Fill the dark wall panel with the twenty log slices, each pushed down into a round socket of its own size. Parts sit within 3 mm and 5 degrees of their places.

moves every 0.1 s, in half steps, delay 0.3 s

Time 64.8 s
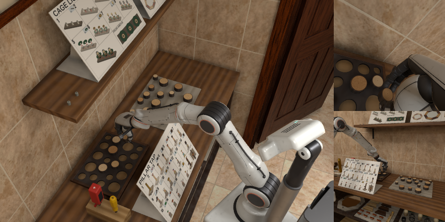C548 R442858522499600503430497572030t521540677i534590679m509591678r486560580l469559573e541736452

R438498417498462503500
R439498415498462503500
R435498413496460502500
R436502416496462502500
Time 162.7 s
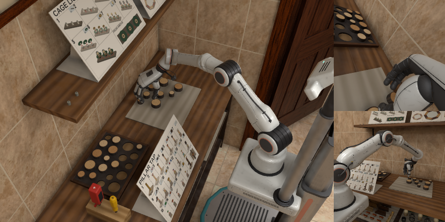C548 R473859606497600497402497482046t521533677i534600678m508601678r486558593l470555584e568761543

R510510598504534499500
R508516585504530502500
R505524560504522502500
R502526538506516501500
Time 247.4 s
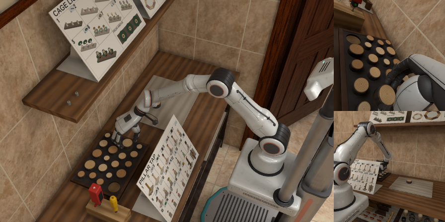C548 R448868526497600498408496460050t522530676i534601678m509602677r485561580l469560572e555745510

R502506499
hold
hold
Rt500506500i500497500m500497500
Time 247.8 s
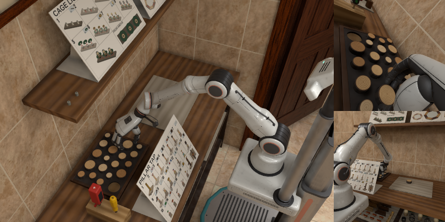C548 R448872526497600498408496460050t522530676i534601678m509602677r485561580l469560572e554747510

R503500500t500501500i500501500m500499500
R503498500t500499500m500501500
Rt500499500i500502500m500502500
R502496499t500498500i500502500m500502500
R502490499t500497500i500503500m500503500
R503470500t500494500i500506500m500506500r500497504l501498504
R503452505499500498500t500496500r501496505l500498504
R511448522497506500500r500499507l501497508
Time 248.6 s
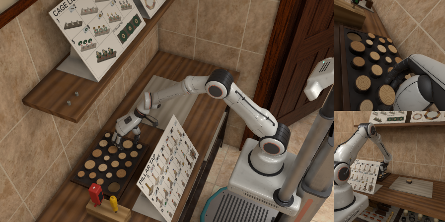C548 R448871526497600498408496461056t521527677i534605678m509605678r485561580l469560572e554746510

R520456542496510498500r500499504l500499505
R534470569496514498500r500500503l501499503
R542482588494518499500r500500503l501500502
R547492594493520497500r500500503l501500502
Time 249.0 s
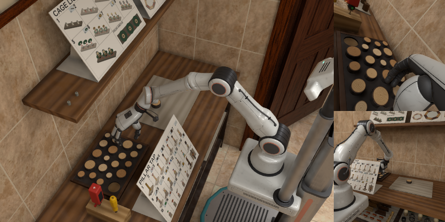C548 R449862529497600497407496463065t521523677i534609678m509610678r486558586l469557578e557743510

R546494597493520497500r500500503l501500502
R545498595496518498500r500500503l500500502
R545500595496518498500r500500503l500500502
R546498597496518498500l500500502
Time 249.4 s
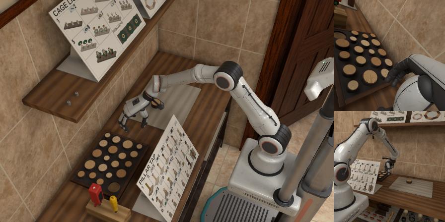C548 R459859550497600492402496478066t521523676i534609678m509610678r486558590l469556582e564741518

R546498597496520498500r500499502
R545500595496520498500l501499501
R545500595496518501500
R545500595496518501500
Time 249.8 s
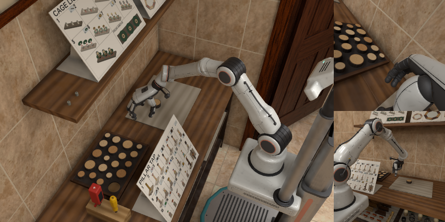C548 R469859571497599489400496492066t521523676i534609678m509610678r486558593l469556584e568743526

R545504595497520500500
R541508586497518500500
R536516572497516500500
R526522550498512501500
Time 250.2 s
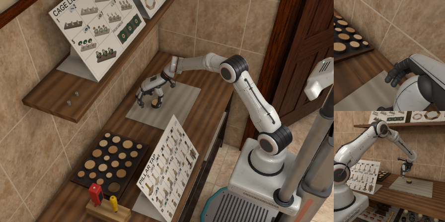C548 R478859592495599485400496507066t521523676i534609678m509610678r486557594l470555585e573747535

R515526528500508500500
R505516511
R501504502
hold
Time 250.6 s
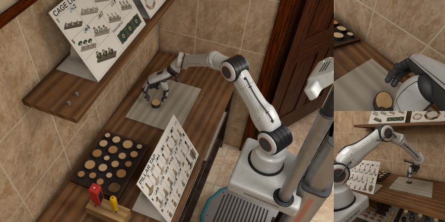C548 R484864604494598483401496516066t521523676i534609678m509610678r486557594l470555585e574752541

hold
hold
hold
R500498497
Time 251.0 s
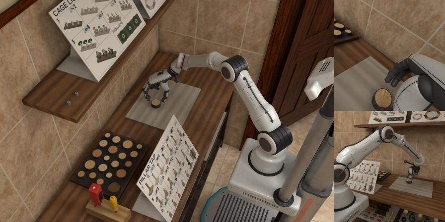C548 R484865604494598484401497517066t521523676i534609678m509610678r486557594l470555585e574753541

hold
R500498497
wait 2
R502520496t500505500i500495500m500495500
R502538496
R500534497t500505500m500495500
R500514500t500504500i500496500m500495500
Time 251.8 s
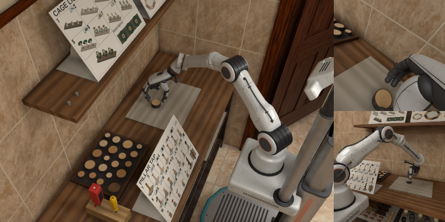C548 R484865604494598484401497517066t521523676i534609678m509610678r486557594l470555585e574753541

Rt500504500i500496500m500495500
Rt500504500i500496500m499500500
Rt500502500i499500500m500499500
Rt500507499i499498500m500497499r500501497l500501498
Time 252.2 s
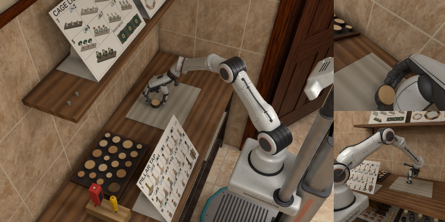C548 R484872604494598484401497516055t522528677i534604678m509604678r486557594l470555585e573756543

R502494499t500511498i499496499m500494498r500500496l501500496
R500474497t501512498i500494499r500500496l501501496
R501450494t501513498i500493499m500493499r500500496l501501496
R495442479500496500500m500493499r500500496l501501496
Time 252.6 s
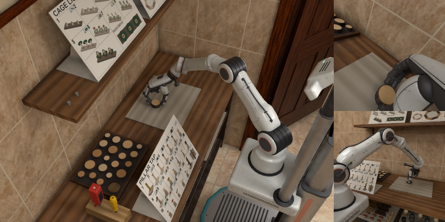C548 R484871604494598484401497517052t521530677i533603678m509603678r486557591l470556583e573755543

R487448458500492500500i499494499r500501496
R475464430500488500500r500501496l500501497
R469476407500486500500r500501496l500501497
R465488398499486498500
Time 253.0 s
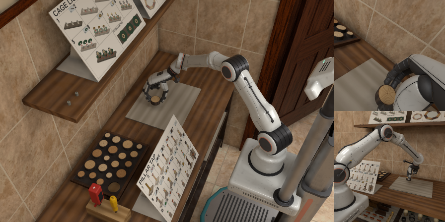C548 R483862601494598484401496515051t522530677i534602678m509602678r486557587l470557578e574751540

R465492395497486500500r499501496l500501497
R465498395498486501500
R466498397500486500500
R465498398499486498500t500513498r500502499l500501499
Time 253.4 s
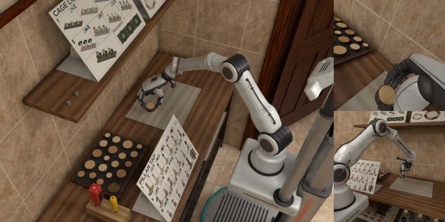C548 R475858578496599483400497504051t522530677i534602678m509602678r486558582l470558574e572742529

R465496398498486501500
R466498397498486501500
R466498397498486501500r500502499
R465498398498488501500
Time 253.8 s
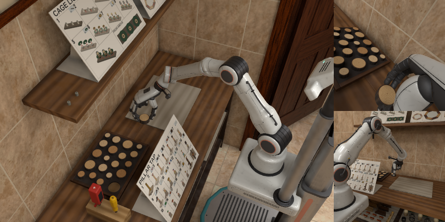C548 R468858559498599484400497495051t522530677i534602678m509602678r486559580l469559573e569739523

R466498397498486501500
R466496397498486501500
R466496397498486501500
R466496397498486501500
